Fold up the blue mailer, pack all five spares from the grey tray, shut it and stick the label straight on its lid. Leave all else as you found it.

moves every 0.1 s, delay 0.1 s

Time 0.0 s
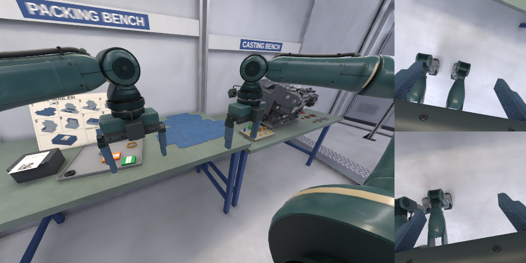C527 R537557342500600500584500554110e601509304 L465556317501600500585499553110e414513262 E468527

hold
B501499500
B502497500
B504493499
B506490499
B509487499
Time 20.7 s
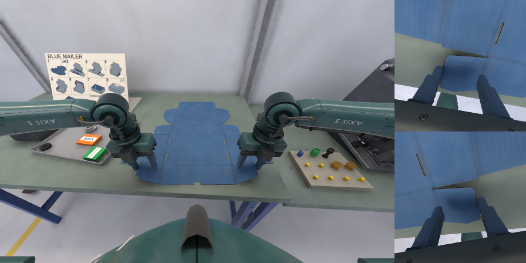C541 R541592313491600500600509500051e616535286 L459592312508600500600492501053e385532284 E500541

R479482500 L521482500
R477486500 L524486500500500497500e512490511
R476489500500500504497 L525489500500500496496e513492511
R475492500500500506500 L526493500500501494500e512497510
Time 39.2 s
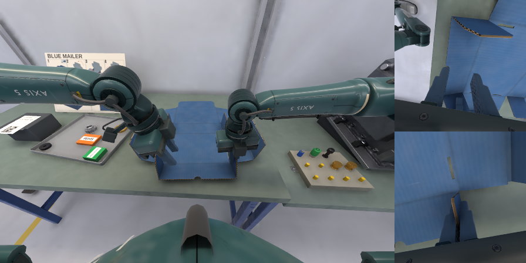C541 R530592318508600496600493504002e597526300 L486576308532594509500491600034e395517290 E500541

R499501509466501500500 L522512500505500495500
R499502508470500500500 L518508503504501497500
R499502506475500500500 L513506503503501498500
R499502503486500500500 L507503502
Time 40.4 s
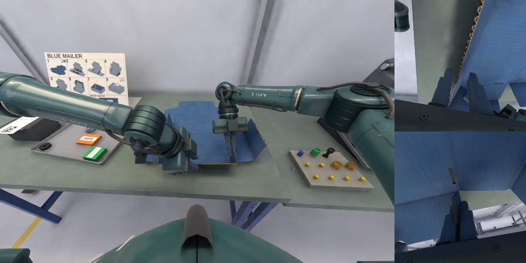C541 R530592323508579440600496508002e582536308 L500588312540587528499470595023e405521299 E500541

R500502499499500500510 L510517511514500500489
R500502499499500500508 L506510507510500500500
R499499500499500501514 L503505503507500500494e507504504
R499496502 L501506500504500501500
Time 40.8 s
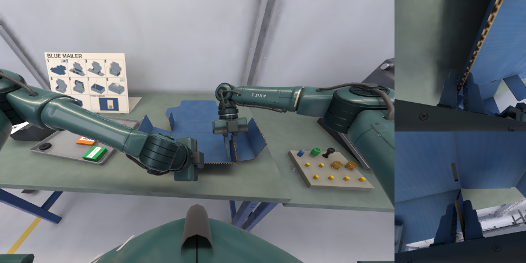C541 R530592323508579439600496508012e582536308 L504594318540579546499450587008e412527304 E500541

R499492505500501500513 L501507500
R498482512e488482503 L501506501494501500500
R497473522501502499511e481474503 L500506502488501500500
R497469533505509496500e479475502 L499506503480500501500
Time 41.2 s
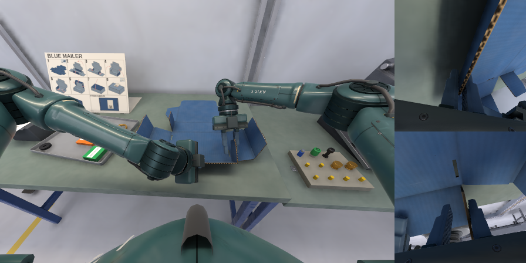C541 R529588326507579439600496507026e580533309 L504595318540577549499447585007e413527305 E500541

R499471540510518493512 L499507504473500501500
R501479539514525490500 L499508505471500500500
R501489536516529488510 L499510505472500500500
R502494534516530488500 L499512503476500500500
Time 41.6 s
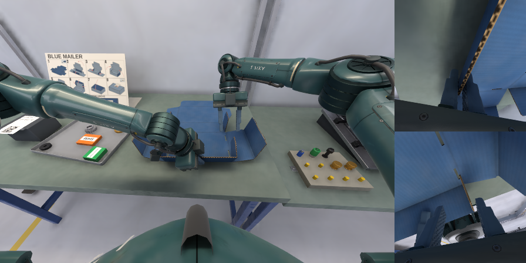C541 R529576341501586449597487481046e573524309 L505594320540589523499475597008e411523303 E500541

R503496532516530488511 L500511499482501499500
R503496530515531489500 L500508497489501500500
R502497529514532491514 L500505497494501500500
R502499528514533493500e497489498
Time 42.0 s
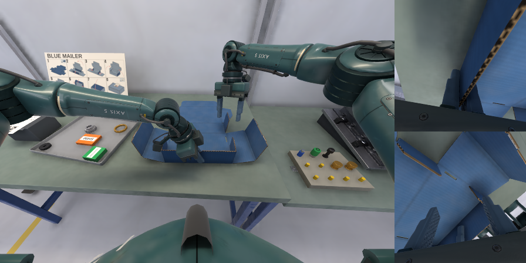C541 R530573355498595470574481436066e571519308 L505595321541591503499498600005e411527304 E500541

R502502526513533494515
R502504525512534494500
R503510524511533495508
R502526518509526497500
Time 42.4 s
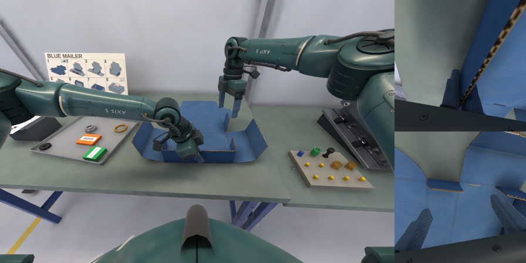C541 R531574368498600492524493403094e569516308 L505596321541591501499499600005e411527304 E500541

R502541512506518498500
R501541506503509499500
R500533501
R500518499
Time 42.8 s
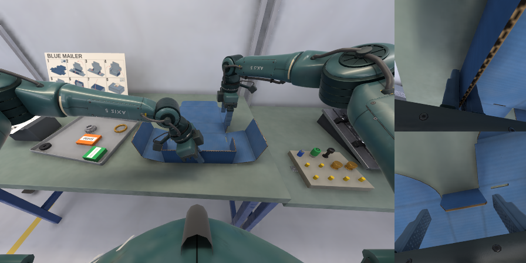C541 R531588373500600500501500400095e569521309 L505596321541591501499499600005e411527304 E500541

hold
hold
R500500500500500500500
R501500499 L500504498
R507499493500501500500 L500507498498499500500
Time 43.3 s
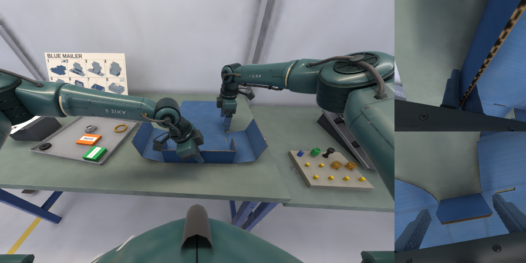C541 R531593372500600500501500400095e570523309 L505596321541591501499499600005e411527304 E500541

R511498487 L500509498498498500500
R509494486500501500500e515485493 L500508497
R503491487
R500487488498500500500
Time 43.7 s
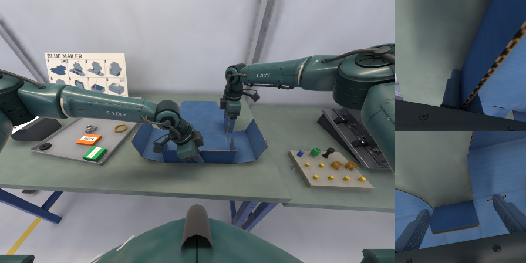C541 R535591368500600501500501400095e575519307 L505597321541591502497499600005e411528304 E500541

R500487488496500500500
R500487486494500500500
R499487483494500500497 L500502501499499500500
R499489482495500500500 L500502502
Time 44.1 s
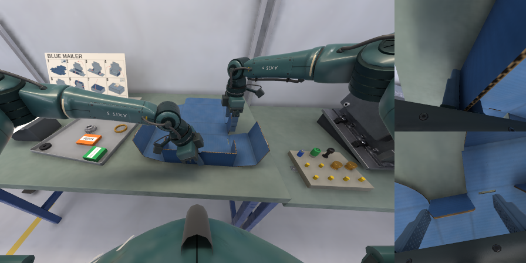C541 R535585363500600496500496400095e578515305 L505598320540591501498500600005e411528304 E500541

R499490483497500500496
R499493481
R499497480500500500496
R500500481501500500500
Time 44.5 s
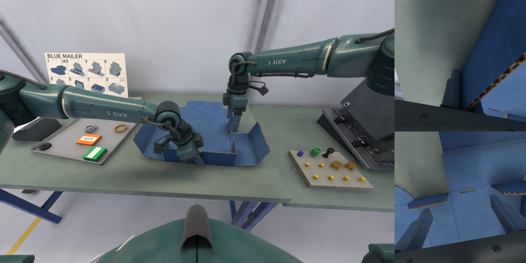C541 R535581353500600492500492400085e583510302 L505598320541591501498500600005e412528304 E500541

R500503481501500500496
R499505482503500500500
R499507485504500500496
R499508487504500500500
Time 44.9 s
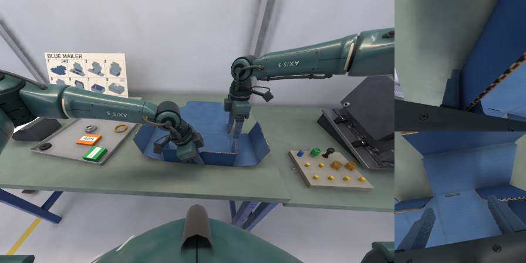C541 R534582346500600495500495400080e587508299 L505598320541591501497500600005e412528304 E500541

R500508489504500500500e505494494
R499510492
R498513495 L500502502499499500490
R495513497
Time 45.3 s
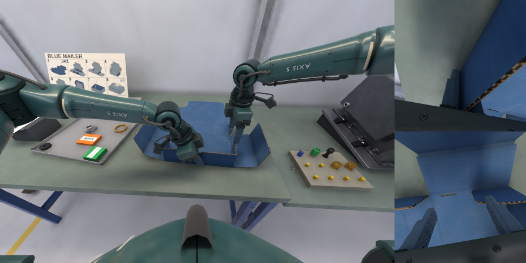C541 R534583342500600501499501400075e590506297 L505598320540592500498501600006e412528304 E500541

R491513496500500500510
R489513496
R489513495499500499517
R490513495
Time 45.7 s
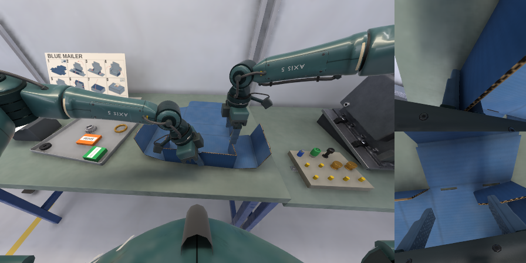C541 R531583343499600501500501400082e587506298 L505598320540592499500502600005e412529304 E500541

R492513495
R496512496
R500512497501500499500
hold
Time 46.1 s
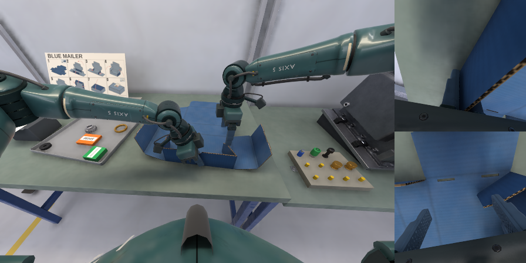C541 R527584342499600499499499400093e584507300 L505598319540592498500502600005e412529305 E500541

hold
R502507497 L500500505501498499500
R502501497 L500499505
R502493498 L500497505
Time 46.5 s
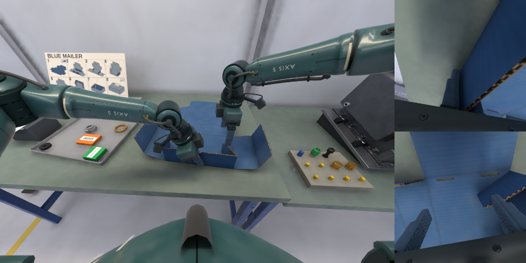C541 R526583342499600499499499400093e584506299 L505598319540592498501502600005e412529304 E500541

R502485500 L500496505
R503481507
R503482517
R505488525
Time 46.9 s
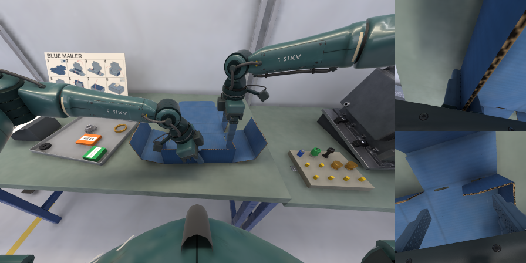C541 R528576345500600500499500400094e584504298 L504597321540592500498501600003e411528304 E500541

R506495529e489505507
R506499530e487507509
R506499530500499500500
R506499530 L500502499
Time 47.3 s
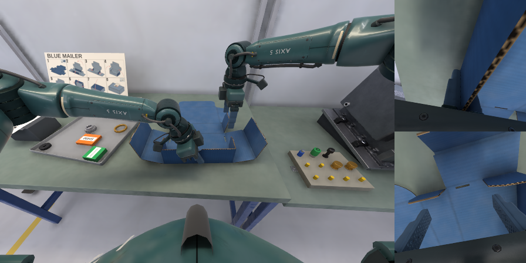C541 R530574356500600500500500400094e580507301 L504597321540591500498501600003e411528304 E500541

R505499529 L500504499
R505499525 L500505500
R504500521 L500504500
R504500517 L500504500
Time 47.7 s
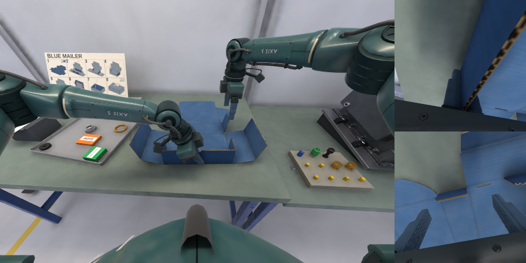C541 R533574368500600500500500400094e574512305 L504598321540592500498501600003e412528304 E500541

R502500513
R501500507 L500505500
hold
hold
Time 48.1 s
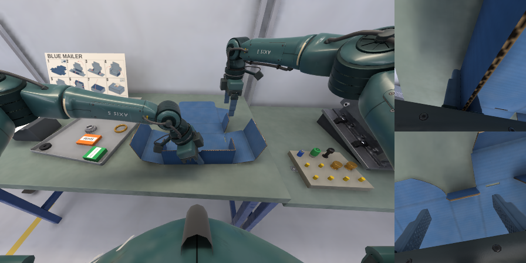C541 R533574373500600500501500400094e570515307 L504598321540592500498500600003e412528304 E500541

R500510502500499500500 L500506500
R499520503 L500507500
R499531502 L500508500
R499537501 L500510500
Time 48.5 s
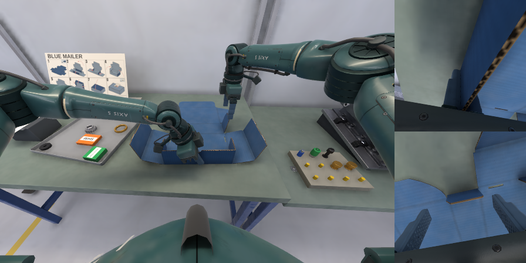C541 R533579373500600500501500400094e569517308 L504598321540592500498500600003e412528304 E500541

R500534500
R500525500 L500511500
R500513501 L500512500
R500505501
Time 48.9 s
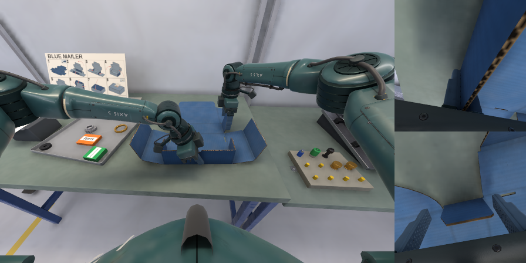C541 R533592373500600500501500400094e570524310 L504598321540592500498500600003e412529305 E500541

hold
hold
hold
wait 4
R500500493e505491497
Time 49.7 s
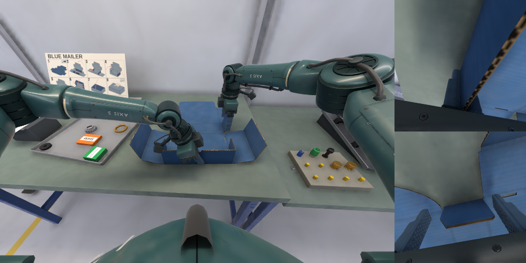C541 R533593373500600500501500400094e570524310 L504598321540592500498500600003e412529305 E500541

R499499486 L500513500499499499500
R500495485
R501492487
R500489488498500500500
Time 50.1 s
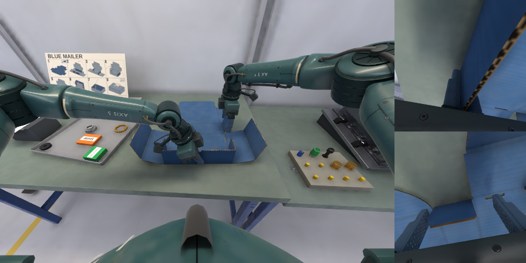C541 R533590368500600501501501400095e574520308 L504598321540592501498500600003e412528304 E500541

R500488487495499500500
R500488484493499499500
R500490481493500499496
R499492479494500500500
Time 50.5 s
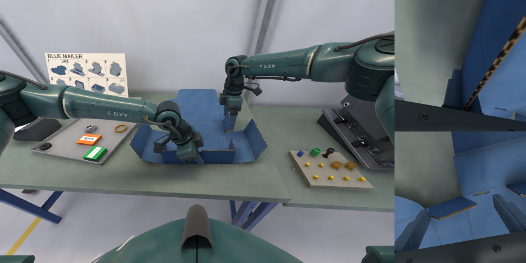C541 R533584363500600497502497400095e576515306 L505598321540591501499500600003e412528304 E500541

R500495478494500500495
R500498477
R500502476496500500494
R500506477497499500500
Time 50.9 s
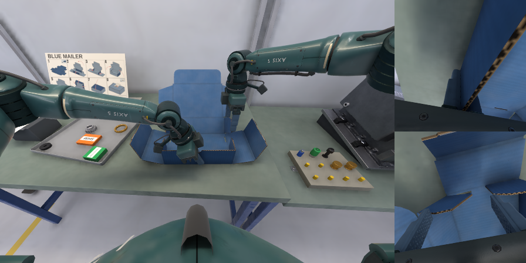C541 R533580355500600495501495400085e581511303 L505598321540591501499500600003e412529305 E500541

R500509478498499500495
R500512480500500500500
R500514482501500500496e508495494
R500515485501500500500
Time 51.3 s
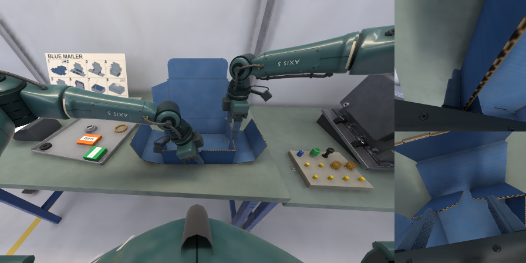C541 R532581346500600498502498400076e586508300 L504598321540591501498500600003e412529305 E500541

R500515488501500500500
R500514494500500500500
R499515497
R495515497498499499500
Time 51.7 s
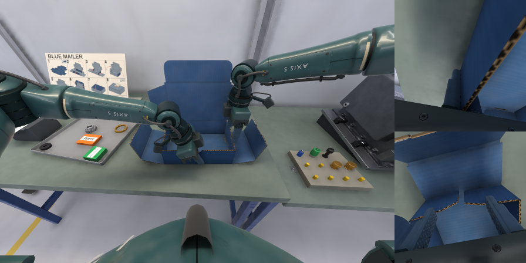C541 R532583343499600502501502400075e589506298 L505598321540591500498500600003e412529305 E500541

R492516497498499499510
R490516497
R489517497498500500519
R490518497 L500513501498499500500
